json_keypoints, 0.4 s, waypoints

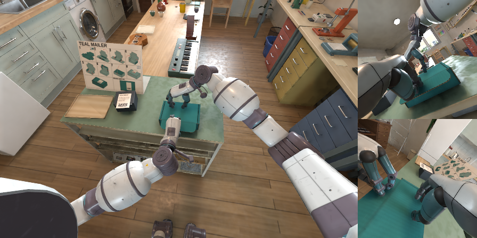R 658 90 887, 0 6 -100, 1 100 6, 38, tips 21 29 153, 30 87 154, 5 87 154. L 534 83 876, 64 6 -77, -76 -7 -64, 0, tips 16 -55 147, 33 -60 154, 5 -65 155. Base. Head 8 55. Camera 134 9 1506, 57 8 -82, 14 -99 0
{"right": {"points": [658.3, 82.1, 1006.3, 657.5, 60.8, 884.7, 658.3, 118.4, 888.4], "thumb": [20.6, 28.6, 152.8], "index": [30.0, 86.8, 154.4], "middle": [5.4, 86.5, 154.3]}, "left": {"points": [457.1, 75.6, 968.4, 526.2, 82.0, 870.0, 541.5, 83.3, 882.8], "thumb": [16.5, -54.5, 146.8], "index": [33.0, -59.6, 154.0], "middle": [4.7, -64.8, 154.8]}, "base": [0.0, 0.0, 0.000], "head": [0.141, 0.961]}

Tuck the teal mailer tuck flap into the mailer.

{"right": {"points": [660.3, 80.7, 994.2, 659.5, 60.7, 872.2, 660.1, 119.7, 876.9], "thumb": [19.5, 27.1, 153.3], "index": [30.0, 87.0, 154.4]}, "left": {"points": [450.0, 75.2, 932.4, 533.5, 82.8, 845.9, 546.6, 83.7, 860.9], "thumb": [22.9, -80.0, 137.7], "index": [30.0, -44.2, 145.7], "middle": [5.7, -52.8, 148.8]}, "base": [0.0, 0.1, 0.000], "head": [0.140, 0.959]}
